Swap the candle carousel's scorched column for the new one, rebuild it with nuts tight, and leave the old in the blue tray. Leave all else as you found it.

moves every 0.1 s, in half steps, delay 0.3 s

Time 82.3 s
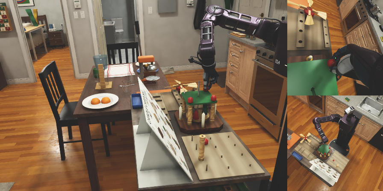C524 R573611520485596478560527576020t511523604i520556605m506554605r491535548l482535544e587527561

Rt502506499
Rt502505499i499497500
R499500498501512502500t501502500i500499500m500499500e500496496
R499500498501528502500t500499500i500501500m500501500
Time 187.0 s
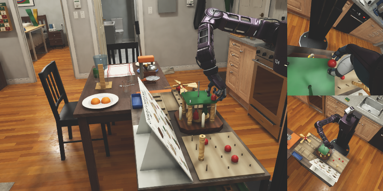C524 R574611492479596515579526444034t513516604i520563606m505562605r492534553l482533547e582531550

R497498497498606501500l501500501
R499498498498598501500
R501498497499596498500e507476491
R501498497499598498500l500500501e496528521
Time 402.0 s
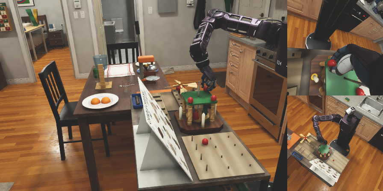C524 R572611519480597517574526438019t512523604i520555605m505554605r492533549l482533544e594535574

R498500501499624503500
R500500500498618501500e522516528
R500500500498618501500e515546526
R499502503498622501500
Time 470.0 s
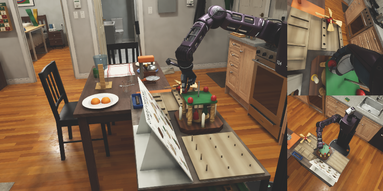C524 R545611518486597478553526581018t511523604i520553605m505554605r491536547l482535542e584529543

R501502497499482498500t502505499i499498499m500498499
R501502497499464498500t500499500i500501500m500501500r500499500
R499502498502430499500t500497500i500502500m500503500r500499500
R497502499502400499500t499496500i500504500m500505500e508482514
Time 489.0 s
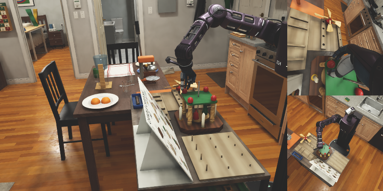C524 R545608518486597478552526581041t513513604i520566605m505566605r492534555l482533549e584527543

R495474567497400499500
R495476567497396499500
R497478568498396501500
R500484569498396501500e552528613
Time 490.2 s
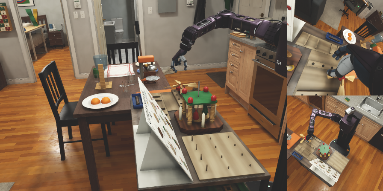C524 R546599560522597488407525527041t513513604i520566605m505566605r492534556l482533550e614537595

R519536594499424518500
R516540593500424517500
R516546588500426517500
R511568565499442513500
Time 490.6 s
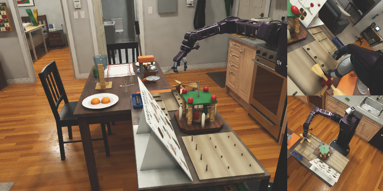C524 R550607582513599497406512469041t513513604i520566605m505566605r492534556l482533550e629548604

R507586538499464509500
R503582514500482504500
R503558503
R503530497
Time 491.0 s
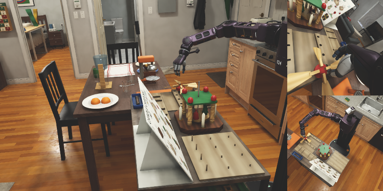C524 R552619600502600500432501427041t513513604i520566605m505566605r492534556l482533550e627553604

hold
hold
hold
hold
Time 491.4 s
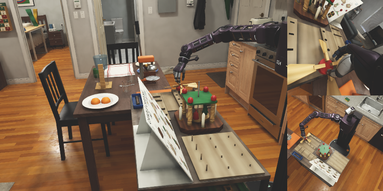C524 R553630602501600500435500424041t513513604i520566605m505566605r492534556l482533550e622559601

hold
hold
R499496498
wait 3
Rt500494500i499506500m500506500
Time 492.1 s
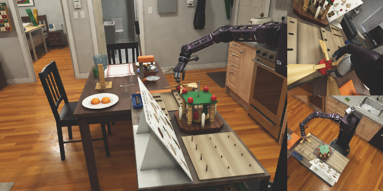C524 R552630602501600500435500424041t513513604i520566605m505566605r492534556l482533550e622559601

Rt500483500i499517500m500518500
hold
Ri500511500m500511500
hold
hold
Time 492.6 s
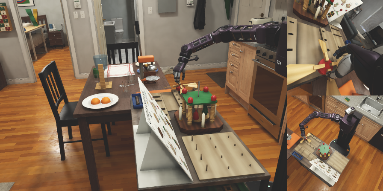C524 R552630602501600500435500424061t513503605i520576605m505576605r492534556l482533550e621559601

R501500497
R500508496501502502500
R500518496
R500526496500502500500
R500528496e493524492
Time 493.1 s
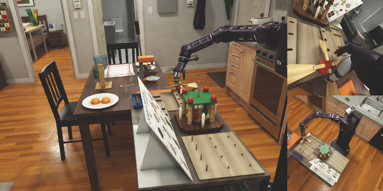C524 R552630602500600500435500424075t513496604i520583605m505583605r492534556l482533550e621559601

R500530496500502500500e495530493
R501532497e496528491
R501530497e492526490
R501526497
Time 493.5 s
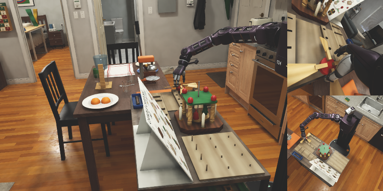C524 R552635601500600500434500425075t513496604i520583605m505583605r492534556l482533550e620562600

R503516497
hold
hold
R502498499
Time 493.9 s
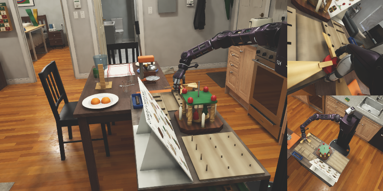C524 R552641601500600500434500425075t513496604i520583605m505583605r492534556l482533550e619567598

hold
Rt500506500i500495500m500495500
hold
Ri500495500m500495500
Rt500505500i500495500m500495500
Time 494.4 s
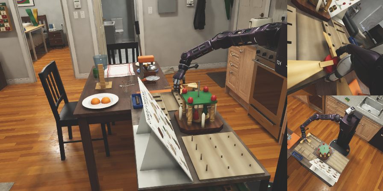C524 R552642601500600500434500425075t513496604i520583605m505583605r492534556l482533550e619567598

Rt500506500i500495500m500495500
Rt500506500i500495500m500495500
Rt500505500i500495500m500495500
Rt499500500i500495500m500495500
Rt500504500i500498500m500499500
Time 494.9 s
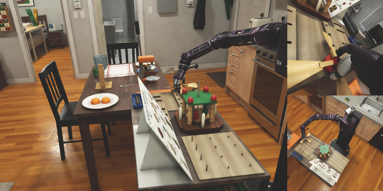C524 R552642601500600500434500425059t513504604i520575605m505575605r492534556l482533550e619567598

Rt501514499i500495500m500496499r500500498l500500499
R501490497t502524498i499492500m500492499l501500498
R501472497t502525497i499489500m500490498r500500497
R501446497t501525496i499487499m500488498l501500498
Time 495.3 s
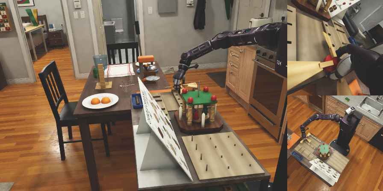C524 R552642601500600500434500425055t512504604i520572605m505571605r492534556l482533550e619567598

R501420497i499486499m500487498r500500498l500500498
R504402498r500500498l500500498
R503388497r500500498l500500498
R503386486
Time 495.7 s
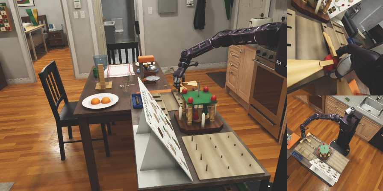C524 R552639601500600500434500425052t513508605i520573606m505572605r492534553l483533548e621564600

R504388466r500500498l500501498
R508402441
R512420417
R514432402500498500500r500501498l500501499
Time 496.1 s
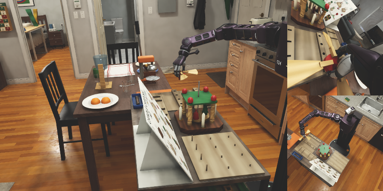C524 R552616600500600500434500425052t512508604i520572605m505572605r492534551l482533546e627556604

R512438396
R512442396
R512442396t502523497r499501499l500501499
R513444393e484482492
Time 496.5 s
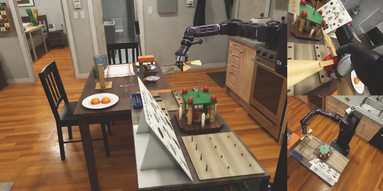C524 R554599586500600500434500425052t512508604i520572605m505572605r492534549l482534544e633552606

R511450390500498500500e474478489
R510460386
R509470384
R506480383t502525496m500489498r500501499
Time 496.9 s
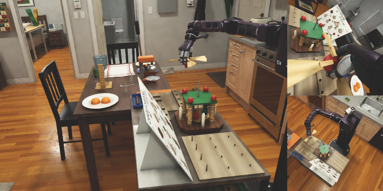C524 R556587565500600500435500424052t513508605i520572605m505571605r492535548l482535543e631549605

R505488379
R505494379
R505498379e434478455
R503500386498500501500e437478452
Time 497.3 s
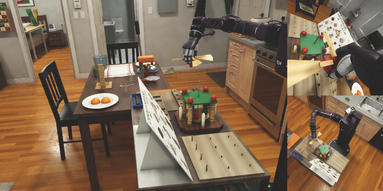C524 R558581542500600501435501424052t513507605i520572605m505571605r491535547l482535543e622546601

R504502399e444480452
R506506420e456492460
R505514444
R504514468
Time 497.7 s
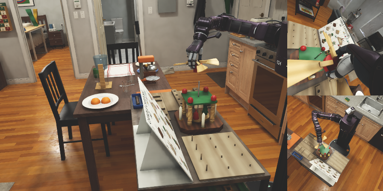C524 R558580518500600501435501424052t513507605i520572605m505571605r491536547l482535543e608541592

R503508486
hold
hold
hold
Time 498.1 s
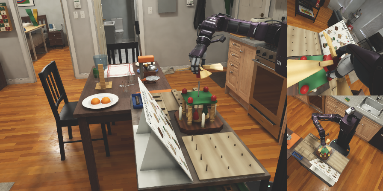C524 R559582506500600500435500424052t513507605i520572605m505571605r491536547l482535543e601541585

hold
R503508497
R504516498498500501500
R504520498
R504516498
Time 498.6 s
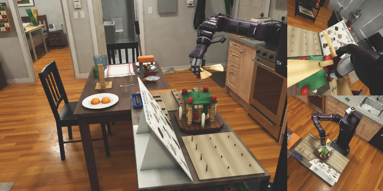C524 R559583506500600500435500424052t513507605i520572605m505571605r491536547l482535543e601541584

R503514497
R501512497
hold
R502502499
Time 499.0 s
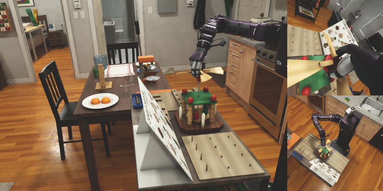C524 R559587506500600499435499424052t513507605i520572605m505571605r491536547l482535543e601543585

hold
hold
hold
hold
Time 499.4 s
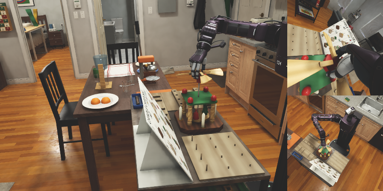C524 R559588506500600499435499424052t513507605i520572605m505571605r491536547l482535543e601544585

hold
hold
R503500497
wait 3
R502508499
R502516499
R501520497
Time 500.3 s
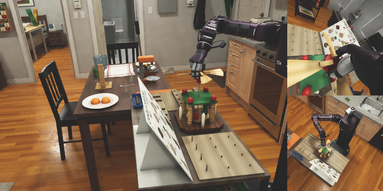C524 R559588505500600499435499424052t513507605i520572605m505571605r491536547l482535543e601544585

R501516497
R503510497
R504504498
hold
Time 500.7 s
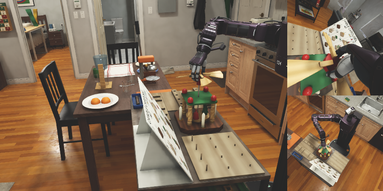C524 R559591506500600499435499424052t513507605i520572605m505571605r491536547l482535543e601545585

hold
Rt501519498i498490500m501491499
Rt500506500i499497500m500497500
Rt500499500i500501500m500501500
Rt500497500i500503500m500503500
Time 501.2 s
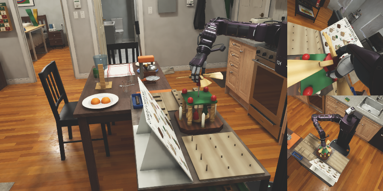C524 R559592506500600499435499424052t513507605i520572605m505571605r491536547l482535543e601546585

Rt500495500i500505500m500505500
Rt500488500i500512500m500512500r500499503l500499503
Rt500490500i500508500m500510500
Rt500494499m500506499r500498506l501498505
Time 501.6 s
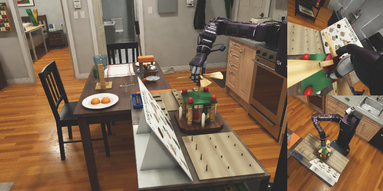C524 R560593506500600499435499424056t513505605i520574606m505573606r491536547l482535543e601546585

Rr500500504l500500503
Rt500501500m500499500r500500503
R501496497r500500502l500500501
R501482497l500500501
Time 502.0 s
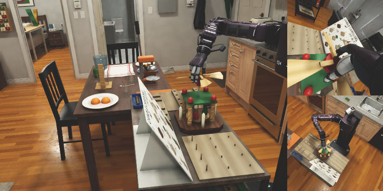C524 R560593506500600499435499424076t513495605i520583606m505584606r492535550l482534546e601546585

R501464497r500500502
R504452498l500500501
R504444498r500500501
R509444507e511472506
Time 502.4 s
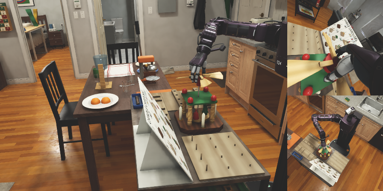C524 R559592506500600499435499424075t513496605i520583606m505583605r492534554l482534548e601545585

R516448517e522474517
R532454541e542480535
R548458560e562492552
R559460575e576504560
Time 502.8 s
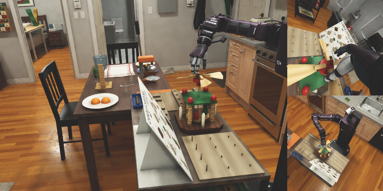C524 R560581506500600499435499424075t513496605i520583606m505583606r492534555l482534549e602541586

R562462578e581510556
R559466577
R557468572
R545474557
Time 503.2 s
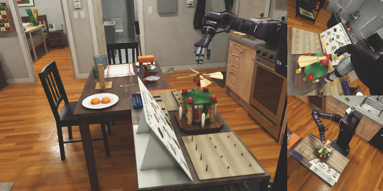C524 R568572518499600499435499424075t513496605i520583606m505583606r492534555l482534549e613539595

R530482537
R516492517
hold
hold
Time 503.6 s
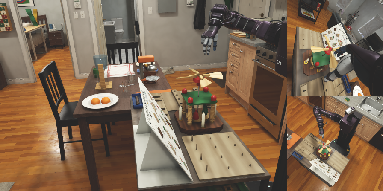C524 R579566532499600499435498424075t513496605i520583606m505583606r492534555l482534549e629542604

hold
hold
hold
hold
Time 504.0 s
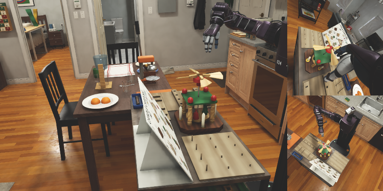C524 R581565535500600499435499424075t513496605i520583606m505583606r492534555l482534549e631542605

hold
hold
hold
R501498497
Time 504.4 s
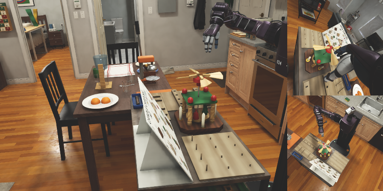C524 R581565535500600499435499424075t513496605i520583606m505583606r492534555l482534549e631542605

hold
hold
hold
hold
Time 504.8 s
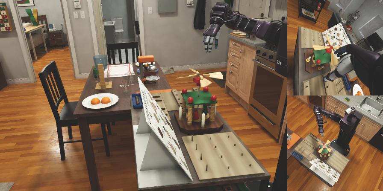C524 R581565535500600499435499424075t513496605i520583606m505583606r492534555l482534549e631542605

done
